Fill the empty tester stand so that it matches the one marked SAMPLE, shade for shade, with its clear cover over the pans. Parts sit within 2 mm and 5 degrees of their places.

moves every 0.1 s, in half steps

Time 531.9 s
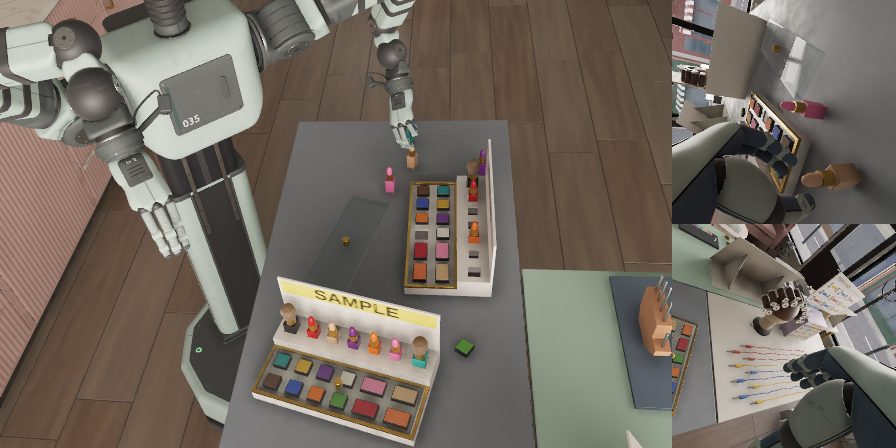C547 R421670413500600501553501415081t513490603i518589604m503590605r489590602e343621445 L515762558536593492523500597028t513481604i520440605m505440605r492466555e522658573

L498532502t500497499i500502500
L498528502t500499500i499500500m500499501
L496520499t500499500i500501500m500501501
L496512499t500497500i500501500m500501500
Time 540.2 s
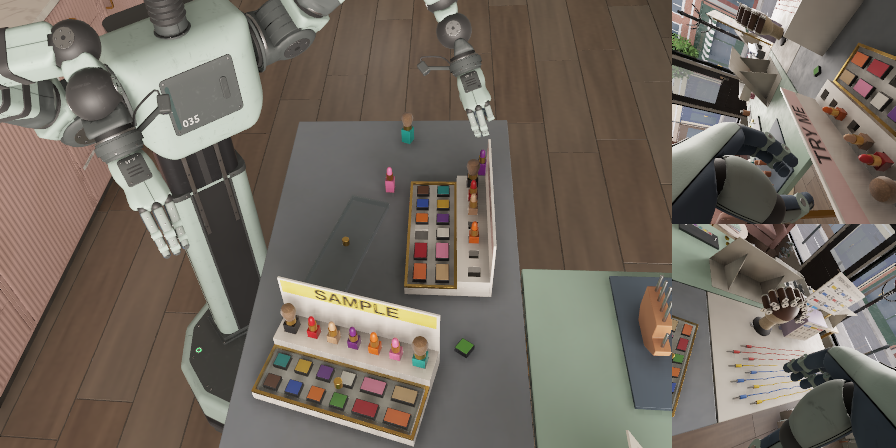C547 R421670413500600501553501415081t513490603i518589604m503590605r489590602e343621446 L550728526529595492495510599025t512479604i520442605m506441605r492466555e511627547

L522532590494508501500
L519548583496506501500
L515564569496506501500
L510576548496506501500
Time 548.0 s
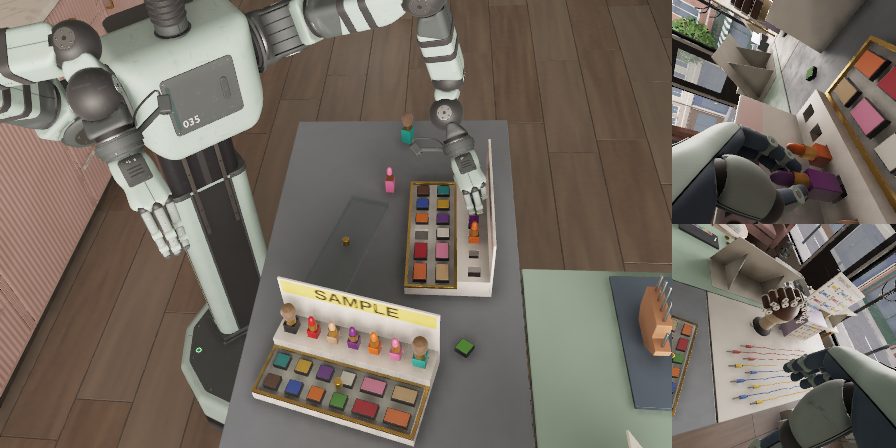C547 R421670413500600501553501415081t513490603i518589604m503590605r489590602e343621446 L544757494525596488485517597009t512472604i520450605m505450605r492464546e521650527

L498508502
L498508502
L498508500
L498508500
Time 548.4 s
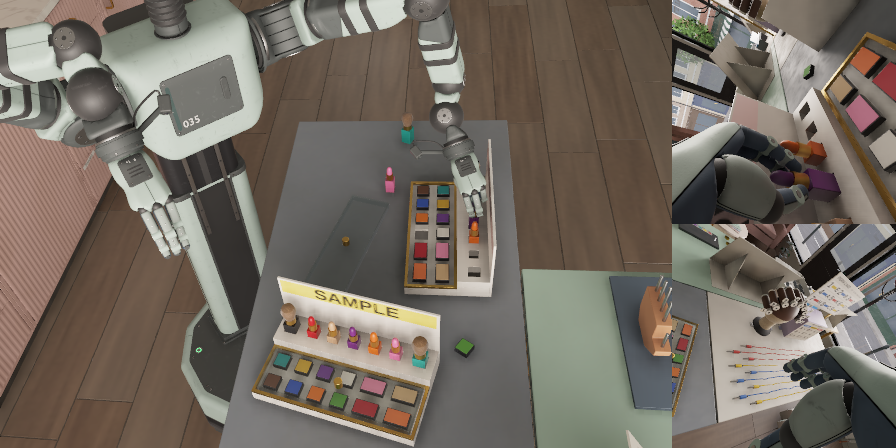C547 R421670413500600501553501415081t513490603i518589604m503590605r489590602e343621446 L544759494525596488485517597009t512472604i520450605m505450605r492464546e521652527

L498510502
L498510502
L498508502
L498506502
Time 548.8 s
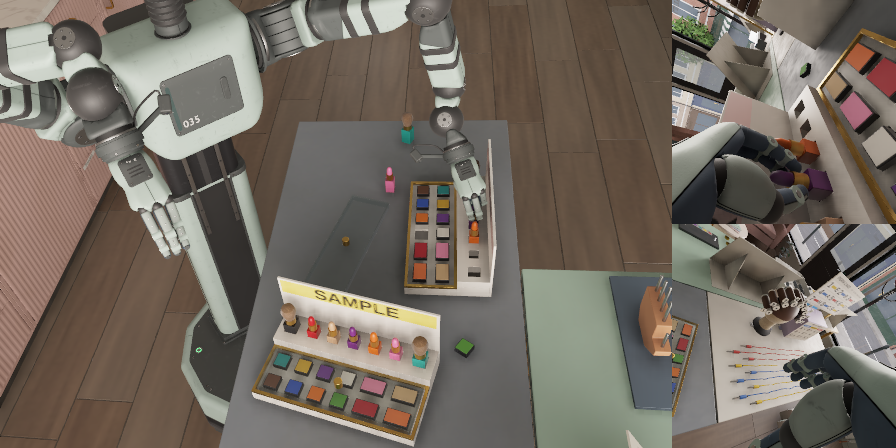C547 R421670413500600501553501415081t513490603i518589604m503590605r489590602e343621446 L544761495525596488485516597009t512472604i520450605m505450605r492464546e522655527

hold
hold
hold
Lt500495499i500503499m500502499
Lt501500500i500501500m500501500
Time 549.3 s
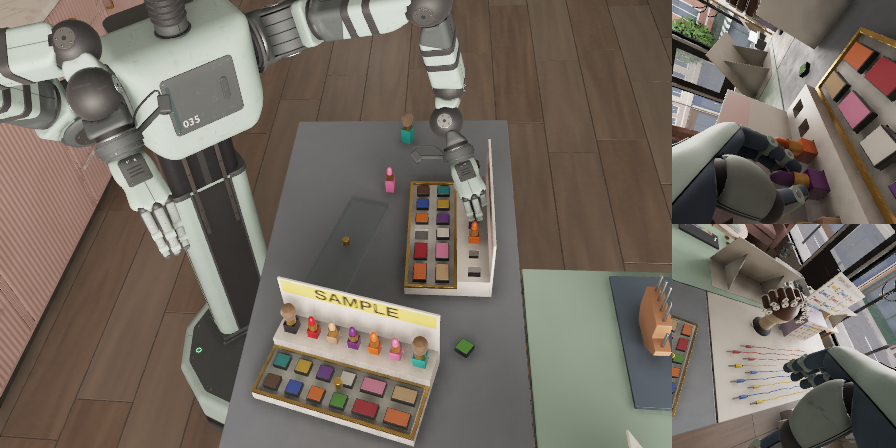C547 R421670413500600501553501415081t513490603i518589604m503590605r489590602e343621446 L544762495525596488485517597009t512472604i520450605m505450605r492464546e522655527

Lt500501500i500499500m500499500
hold
Lt500500499i500498500m500498500
Lt500501500
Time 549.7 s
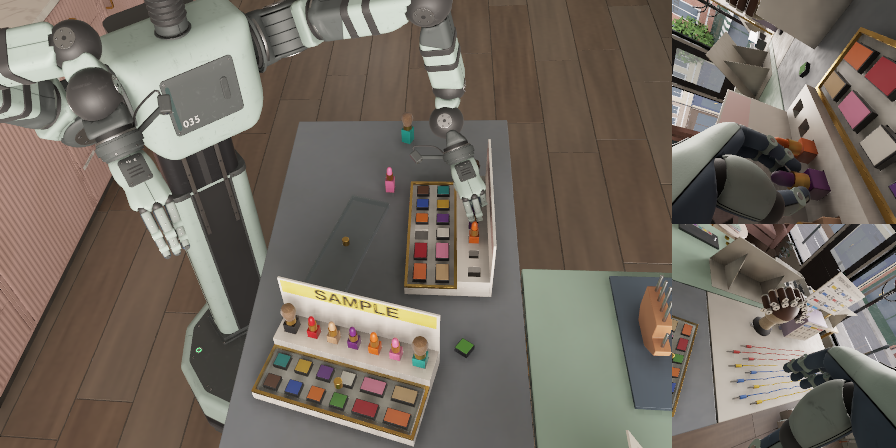C547 R421670413500600501553501415081t513490603i518589604m503590605r489590602e343621446 L544762495525596488485517597013t512474604i520448605m505449605r492464546e522655527

Lt500503500i500496500m500496500
Li500497500m500497500
Li500497500m500497500r500501504
Li500498500m500498500
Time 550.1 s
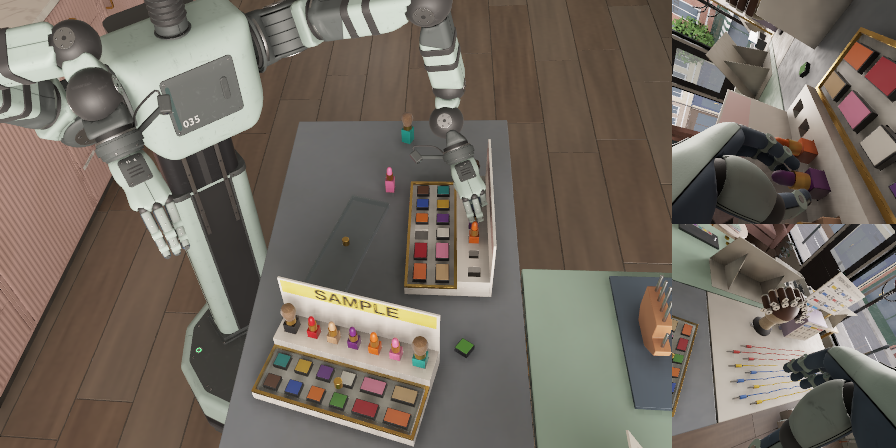C547 R421670413500600501553501415081t513490603i518589604m503590605r489590602e343621446 L544762495525596488485517597019t512476604i520445605m505445605r492464547e522655527

L498496502t500501501r500500505
L498490502r500501505
L498476502
L498460502r500501503
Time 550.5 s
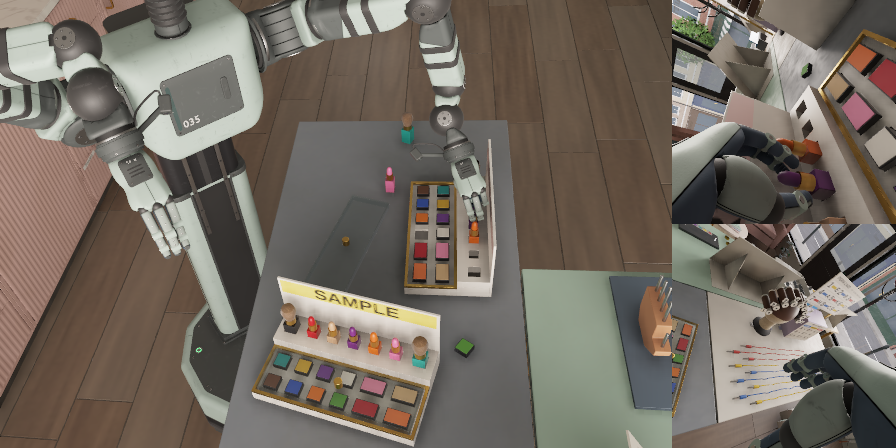C547 R421670413500600501553501415081t513490603i518589604m503590605r489590602e343621446 L544759495525596488485517597021t512478605i520444605m505444605r492465553e522653527

L496444501r500501502
L498426500
L498410500
L498400502
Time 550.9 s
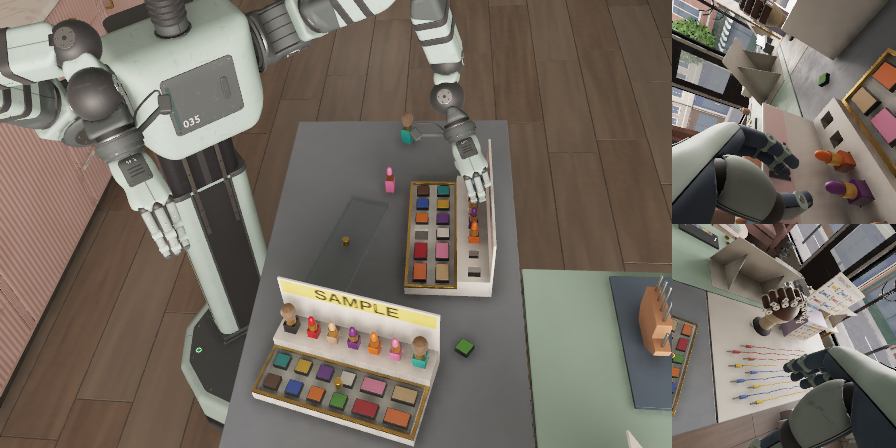C547 R421670413500600501553501415081t513490603i518589604m503590605r489590602e343621446 L544744494525596487485517597021t512478605i520444605m505444605r492466555e515639527

L498394502
L498394502
L498428502
L498492502
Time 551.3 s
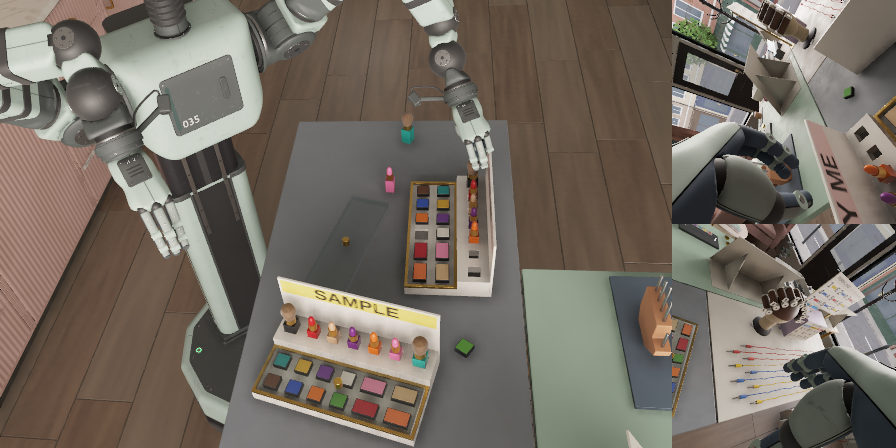C547 R421670413500600501553501415081t513490603i518589604m503590605r489590602e343621446 L544723495525596487485517597021t512478605i520444605m505444605r492466555e503622529

L500536500
L502546500
L502532502
hold
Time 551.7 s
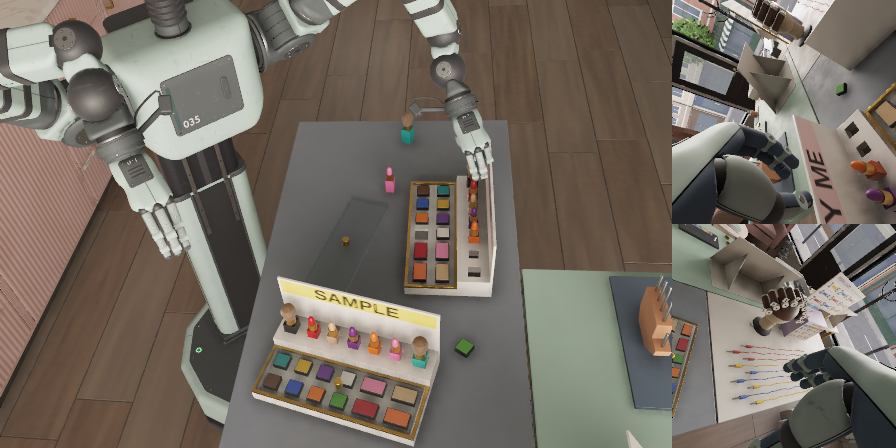C547 R422670413500600501553501415081t513490603i518589604m503590605r489590602e343621446 L544731494525596488485516597021t512478605i520444605m505444605r492466555e508628528

hold
hold
hold
B501498501
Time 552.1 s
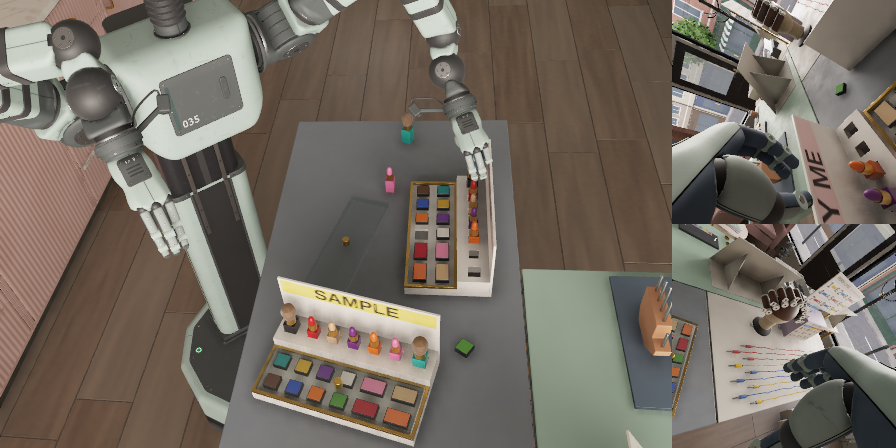C547 R421670413500600501553501415081t513490603i518589604m503590605r489590602e343621446 L544731495525596487485517597021t512478605i520444605m505444605r492466555e508628528

B506491506
L498500500 B512481513
B518471519
B523462525
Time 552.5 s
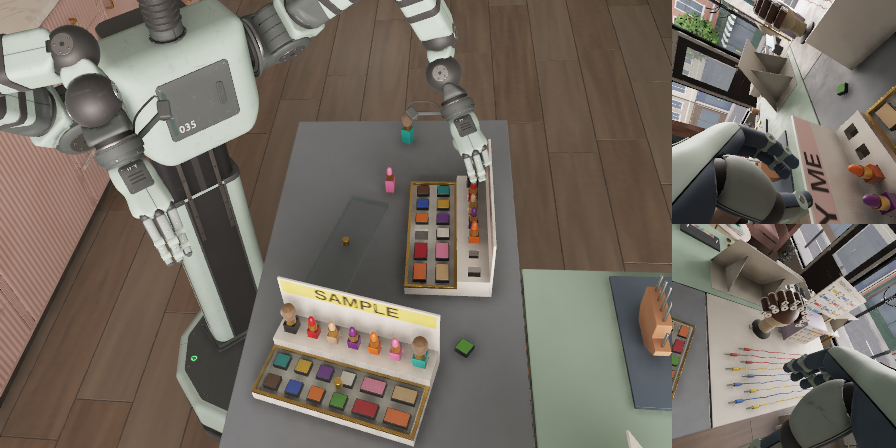C547 R423669407500600500556500417081t513490603i518589604m503590605r489590602e342621435 L542732493525596488481517597021t512478605i520444605m505444605r492466555e504628524

B528455530
B531451533
B533448535
B534447536
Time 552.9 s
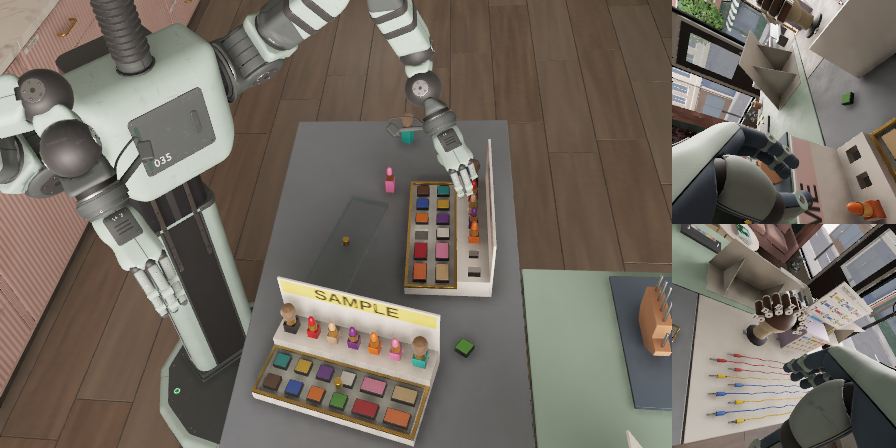C547 R424670385500600501564501423081t513490603i518589604m503590605r489590602e342621408 L534731483527596491472517595021t512478605i520444605m505444605r492466555e495628512

B535446537
B533448535
B530452532
B526458528
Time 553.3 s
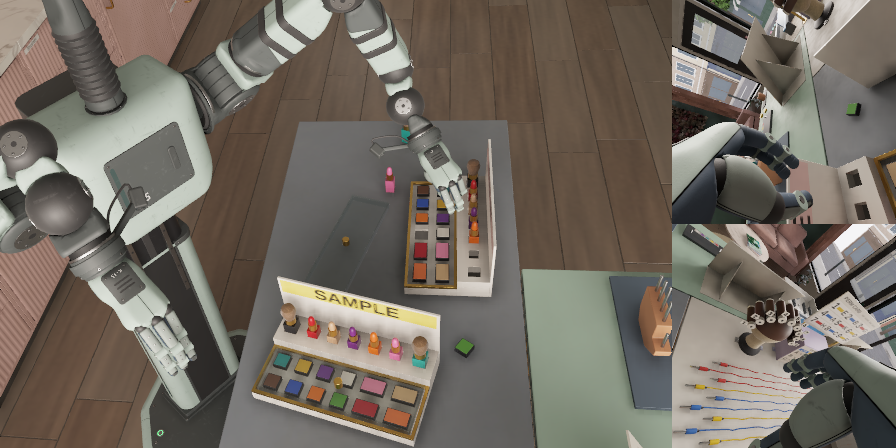C547 R429670363500600501572501431081t513490603i518589604m503590605r489590602e345621377 L528731473527596494462516591021t512478605i520444605m505444605r492466555e485628497

B521466523
B517474518
B511483512
B504493505
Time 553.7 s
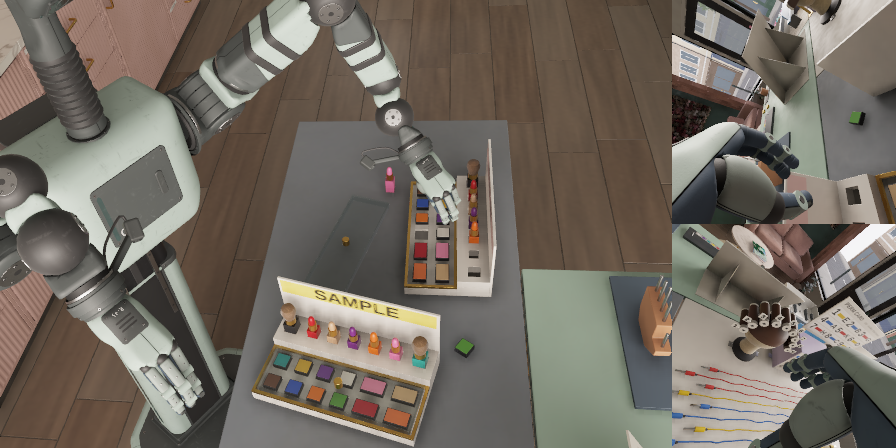C547 R432670352500600501576501435081t513490603i518589604m503590605r489590602e348621362 L525731467528596496457516589021t512478605i520444605m505444605r492466555e481628490

hold
hold
hold
hold
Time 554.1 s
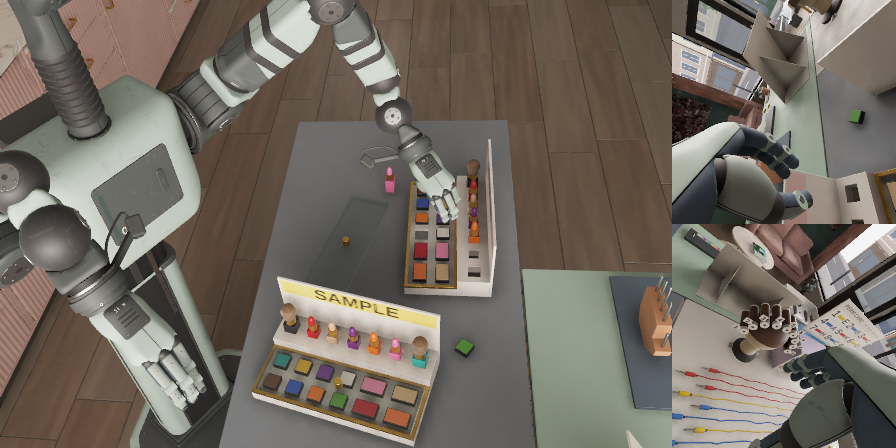C547 R432669354500600500576500435081t513490603i518589604m503590605r489590602e348621361 L525731469528596495457517588021t512478605i520444605m505444605r492466555e481628490

hold
hold
hold
hold
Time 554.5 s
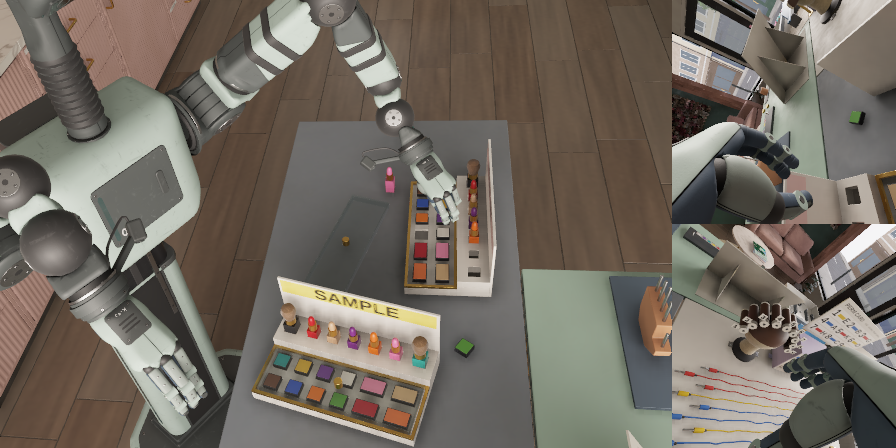C547 R432670353500600501576501435081t513490603i518589604m503590605r489590602e348621361 L525731467528596496457516589021t512478605i520444605m505444605r492466555e481628489

L495502524500490502500t501501500i500499500m500499500
L494508544499478504500t501505500i500496500m500495500
R498500500 L493510554499470506500t501508500i500492500m500492500
L492510563497464506500t500508500i500492500m500492500
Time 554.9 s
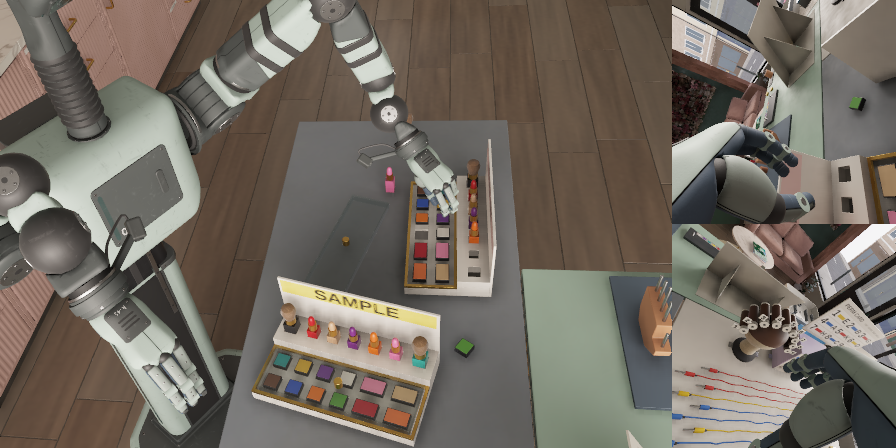C547 R432670353500600501576501435081t513490603i518589604m503590605r489590602e348621361 L524733476525597499444515581028t513481605i520440605m505440605r492466555e481628492

L491512565497464506500
L491512567497464508500
L491512567497464508500
L493512568497464506500
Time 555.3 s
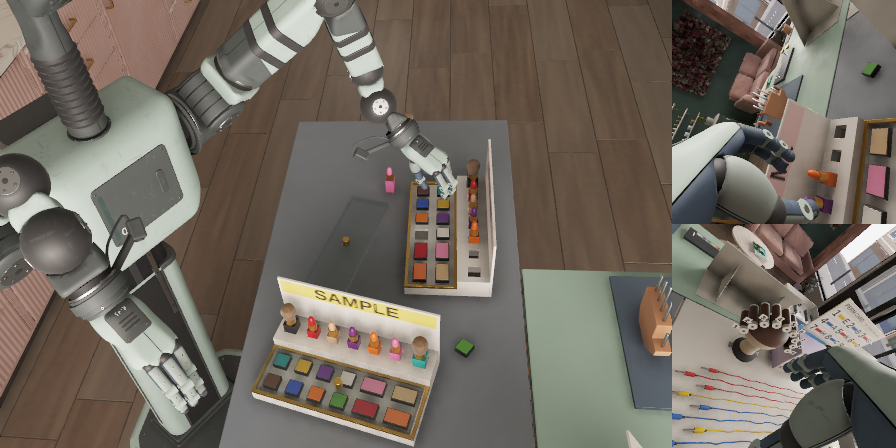C547 R432670353500600501576501435081t513490603i518589604m503590605r489590602e348621361 L523736491519598503423514562039t512486605i520435605m506435605r492466555e481629498

L493512568497464506500
L491510567495464505500
L491510567495464505500
L491512567495464505500
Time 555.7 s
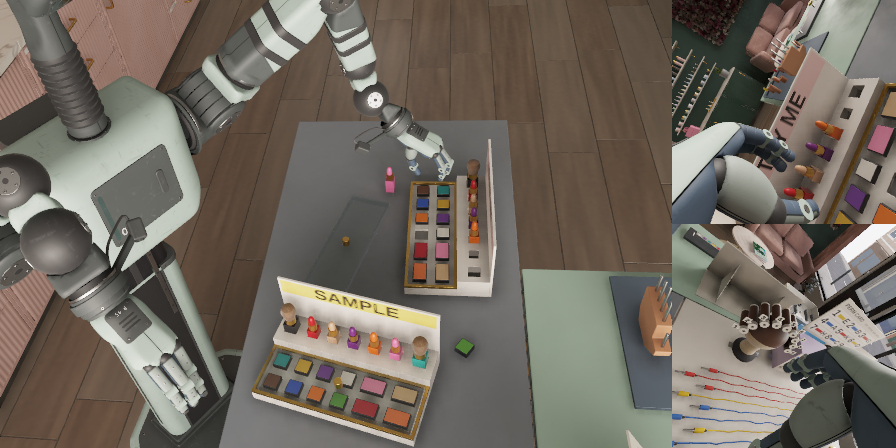C547 R432670353500600501576501435081t513490603i518589604m503590605r489590602e348621361 L522739506514599504408511538039t512486605i520435605m506435605r492466555e482630503

L491512567496464503500
L491512569496464503500
L491512567494464503500
L491512567494464503500
